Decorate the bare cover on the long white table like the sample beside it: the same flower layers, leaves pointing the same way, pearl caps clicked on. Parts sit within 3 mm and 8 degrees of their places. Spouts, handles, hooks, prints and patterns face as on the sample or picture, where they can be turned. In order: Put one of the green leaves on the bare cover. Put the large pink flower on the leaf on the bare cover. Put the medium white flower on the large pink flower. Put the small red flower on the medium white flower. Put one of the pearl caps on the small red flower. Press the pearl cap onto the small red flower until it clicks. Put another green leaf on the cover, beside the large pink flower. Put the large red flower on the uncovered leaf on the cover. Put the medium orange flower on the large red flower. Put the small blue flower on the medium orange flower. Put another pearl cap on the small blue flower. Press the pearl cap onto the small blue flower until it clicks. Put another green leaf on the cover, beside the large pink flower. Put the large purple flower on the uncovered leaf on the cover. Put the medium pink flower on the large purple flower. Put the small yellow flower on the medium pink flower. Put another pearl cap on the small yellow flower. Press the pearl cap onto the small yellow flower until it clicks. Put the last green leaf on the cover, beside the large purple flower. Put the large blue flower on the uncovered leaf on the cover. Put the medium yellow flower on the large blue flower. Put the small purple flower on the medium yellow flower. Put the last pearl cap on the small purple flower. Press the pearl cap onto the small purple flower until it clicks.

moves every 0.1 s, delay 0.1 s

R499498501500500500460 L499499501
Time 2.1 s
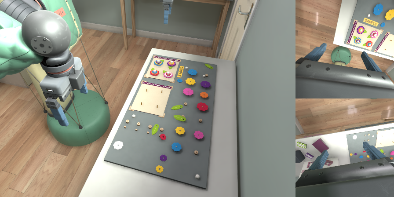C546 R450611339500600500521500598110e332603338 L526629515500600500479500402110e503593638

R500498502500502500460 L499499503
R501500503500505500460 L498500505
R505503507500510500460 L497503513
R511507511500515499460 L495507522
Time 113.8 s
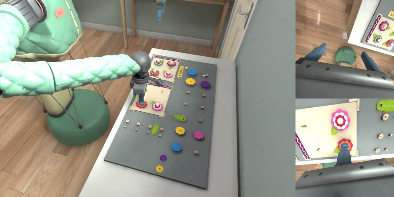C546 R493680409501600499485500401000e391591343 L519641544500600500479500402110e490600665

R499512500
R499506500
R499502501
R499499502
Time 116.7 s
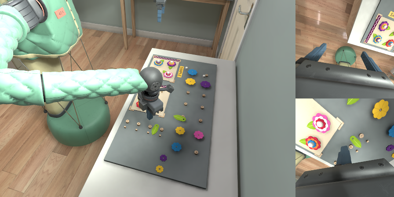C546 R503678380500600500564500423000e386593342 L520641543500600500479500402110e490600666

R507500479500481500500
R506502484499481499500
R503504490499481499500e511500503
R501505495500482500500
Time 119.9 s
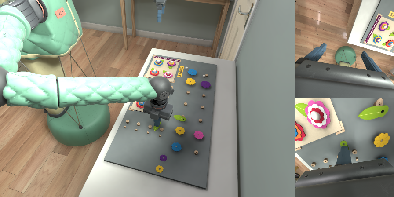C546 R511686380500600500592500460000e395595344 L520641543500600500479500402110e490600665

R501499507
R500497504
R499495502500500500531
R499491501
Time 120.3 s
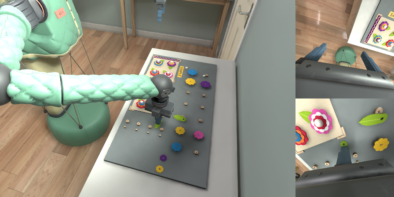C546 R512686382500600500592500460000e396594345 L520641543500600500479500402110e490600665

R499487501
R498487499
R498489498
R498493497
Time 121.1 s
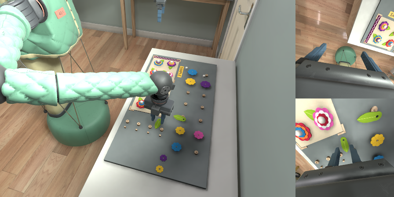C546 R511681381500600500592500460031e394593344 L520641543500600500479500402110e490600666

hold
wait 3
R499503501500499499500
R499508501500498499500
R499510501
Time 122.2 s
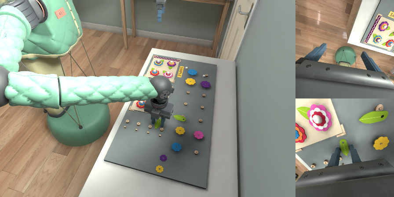C546 R511687381500600500592500462031e395595344 L520641543500600500479500402110e490600666

hold
R499498501500500500491
hold
hold
hold
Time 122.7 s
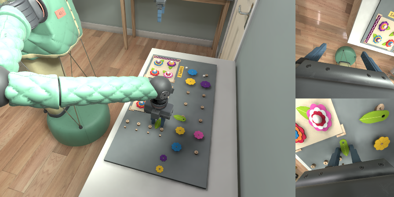C546 R511687381500600500592500462024e395595344 L520641543500600500479500402110e490600666

hold
R500495501
R500492501
R499488501
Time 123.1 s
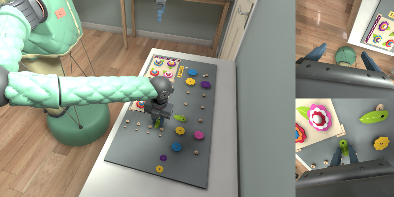C546 R511686381500600500592500462023e394595344 L520641543500600500479500402110e490600666

R499485502e507494503
R500483507500499500500
R501483514500498500500
R502486526500498500500
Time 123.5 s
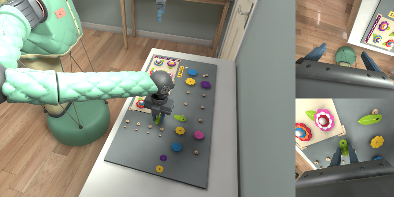C546 R512680383500600500593500463023e394592345 L520641544500600500479500402110e490600666

R504490539500498500500
R505495550500497500500e532494513
R506497557500497500500
R505498557500497500500
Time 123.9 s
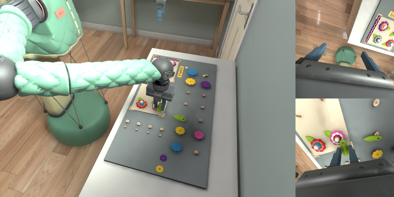C546 R514677403500600500594500467023e404589348 L520641544500600500479500402110e490600666

R504500551500497500500
R503500540500497500500e530498515
R503500527500497500500e523497512
R501500514
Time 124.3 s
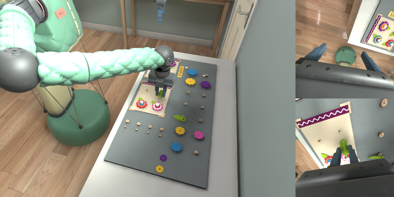C546 R516678419500600500596500471023e413588353 L520641544500600500479500402110e490600665

hold
R499499501500499500500
R499499500
hold
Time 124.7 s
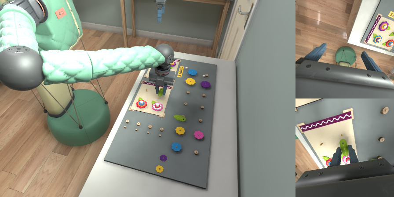C546 R516679421500600500596500472023e414588354 L520641544500600500479500402110e490600665

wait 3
R499498500
hold
R498498500
hold
hold
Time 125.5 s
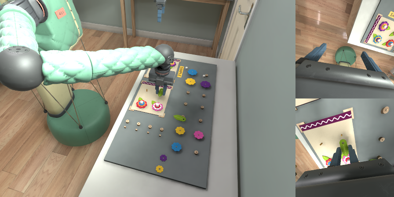C546 R516679420500600500596500472023e414588353 L520641544500600500479500402110e490600665

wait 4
R501500505
R501502509500499500500
R501504510
R501506509500499500500
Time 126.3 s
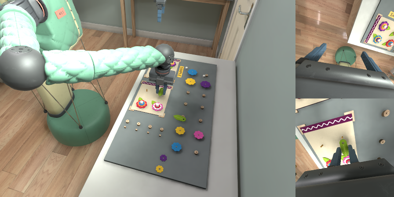C546 R516680423500600500596500473023e416588354 L520641544500600500479500402110e490600665

R500505506
R499504502
R499503500
R499502501
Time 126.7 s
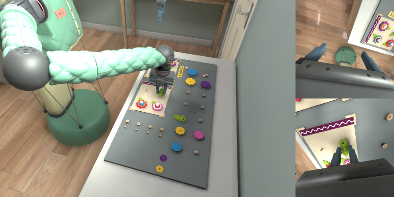C546 R516683424500600500596500474023e417589355 L520641544500600500479500402110e490600665

R499501501
R499501501
R500502500
R500503500
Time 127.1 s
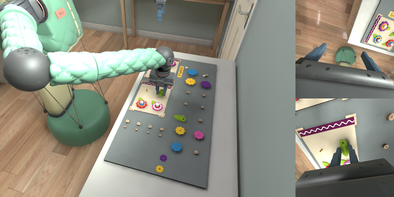C546 R517684424500600500596500474023e417590355 L520641544500600500479500402110e490600665

R499504501
R499504501500500499507
hold
R499499500500500500500
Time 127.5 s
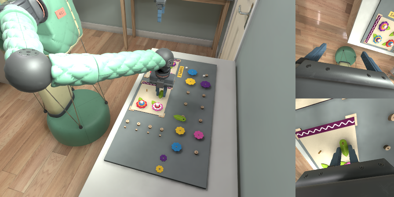C546 R517686424501600500596500474023e417591355 L520641544500600500479500402110e490600665

hold
hold
hold
R499496501
R499493501
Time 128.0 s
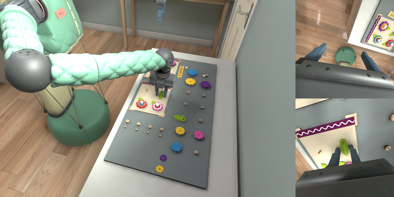C546 R517686424500600500596500474030e418591355 L520641544500600500479500402110e490600665

R499489500
R500486500
R504485502500499500500
R510485505500497500528e514493509
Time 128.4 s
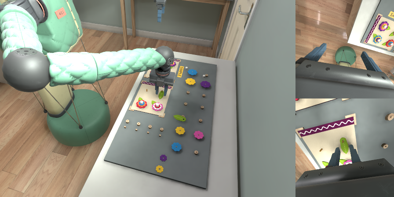C546 R517682424500600500596500474030e417589355 L520641544500600500479500402110e490600665

R520488508500496500500
R532491511500495500500
R540496514500494500500
R545498516500494500500
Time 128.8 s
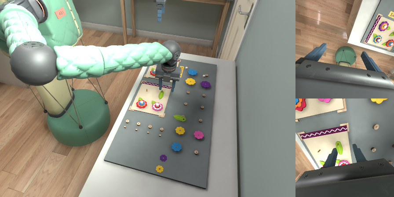C546 R527678428500600500598500480058e427588362 L520641544500600500479500402110e490600665

R547498516500494499500e545505533
R547498516500494499500
R547498516499494499500
R547498517499494500500
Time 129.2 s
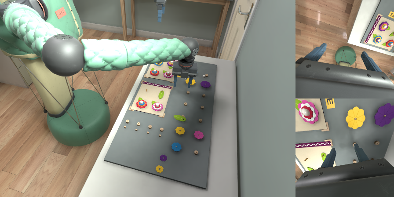C546 R548678434500600500599500489058e443589374 L520641544500600500479500402110e490599666

R547498516500494499500
R546499515500494499500
R539500512500494499500
R532501511500494499500e530511536
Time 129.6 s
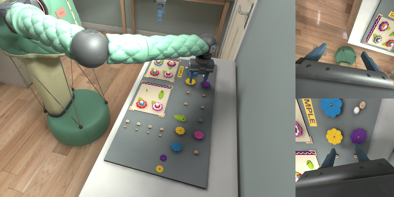C546 R568678441499600500600501498058e457593388 L520641544500600500479500402110e490599666

R519503506500495499500e521510526
R510504503500495499500
R503504500500496499500
R500503500500497500500
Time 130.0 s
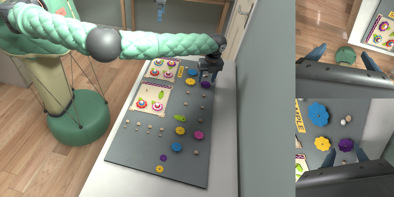C546 R576680444500600500600500505058e461594394 L520641544500600500479500402110e490599666

hold
hold
hold
hold
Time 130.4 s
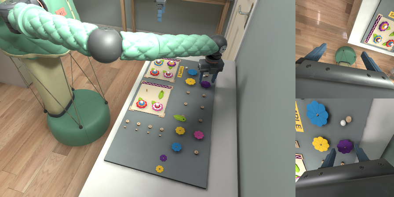C546 R576681444500600500600500507058e462595394 L520641544500600500479500402110e490599666

hold
R498498498
hold
hold
hold
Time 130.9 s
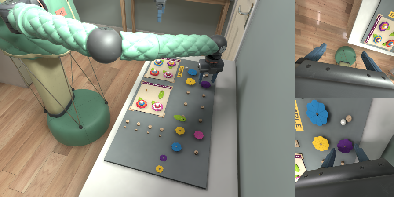C546 R575681444500600500600500507058e461595394 L520641544500600500479500402110e490599666

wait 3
R499502500
R499506500
R499508500
R499507499500500499500
R499503499
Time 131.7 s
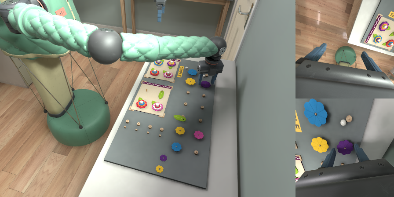C546 R575683444499600500600500507058e462596394 L520641544500600500479500402110e490599666

R499501499
hold
R499499500500500500490
hold
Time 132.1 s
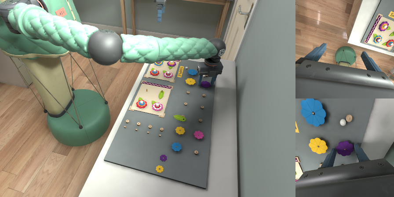C546 R576685444500600500600500507058e462597394 L520641544500600500479500402110e490599666

hold
hold
hold
hold
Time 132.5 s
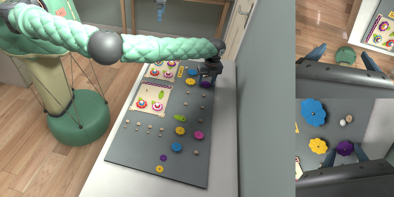C546 R576685444500600500600500507050e462597394 L520641544500600500479500402110e490599666

R499496499
R499493499
R498489499
R495485499
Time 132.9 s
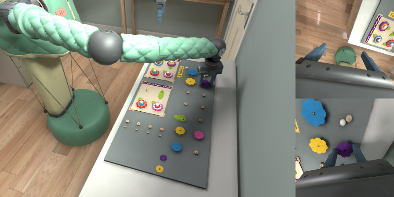C546 R576683444500600500600500507048e462596394 L520641544500600500479500402110e490599666

R488484496
R478487491
R466492486500499500500
R456495483
